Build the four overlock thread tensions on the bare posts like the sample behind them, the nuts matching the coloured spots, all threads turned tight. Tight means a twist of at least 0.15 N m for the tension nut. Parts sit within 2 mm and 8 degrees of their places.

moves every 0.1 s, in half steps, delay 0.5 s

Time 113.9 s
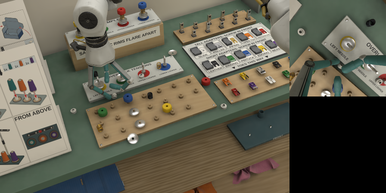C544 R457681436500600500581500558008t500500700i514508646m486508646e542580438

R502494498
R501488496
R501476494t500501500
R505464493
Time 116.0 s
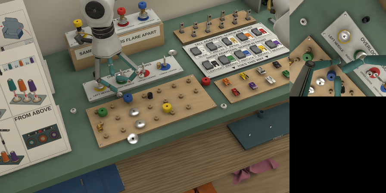C544 R461676437500600500574500568008t500500700i514508646m486508646e547575438

R518498504
R518496504
R518496504
R514496504
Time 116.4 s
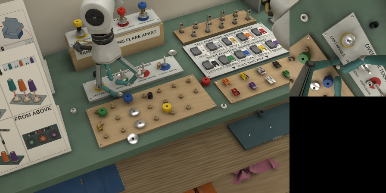C544 R461681438500600500566500575008t500500700i514508646m486508646e546577438

R512496502
R506494499
R501488496
R501476496
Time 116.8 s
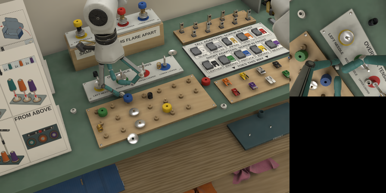C544 R463681439500600500566500575008t500500700i514508646m486508646e547575438

R505462495e510498501
R517456494e520492503
R527456493e526482501
R523470495
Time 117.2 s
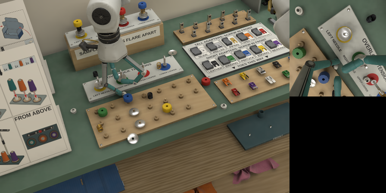C544 R465681440500600500566500575008t500500700i514508646m486508646e548574438

R515482496
hold
hold
hold
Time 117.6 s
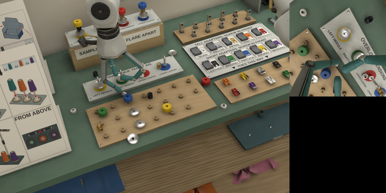C544 R465676439500600500566500575008t500500700i514508646m486508646e550572439

R504506497
R504516497
R504522497
R504520499
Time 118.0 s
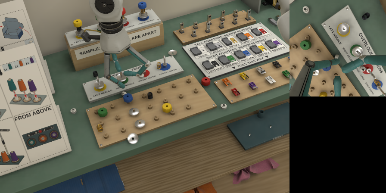C544 R468673439500600500566500575008t500500700i514508646m486508646e553570438

R504514499
R502508498
R502504498
hold
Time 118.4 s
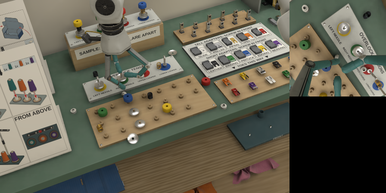C544 R468675438500600500566500575008t500500700i514508646m486508646e553570439

R506498503t500499500
R507498505
R509498507
R509500507
